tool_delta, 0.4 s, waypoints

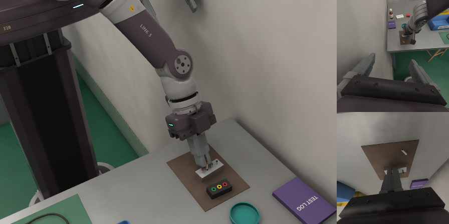R 58 611 549, 27 89 -37, 81 0 59, 3. L 3 412 860, 42 62 -66, -90 22 -37, 94. Camera 1470, -2 65 76, 100 3 0

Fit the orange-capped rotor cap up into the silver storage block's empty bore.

R501501503501501500497 L500500500
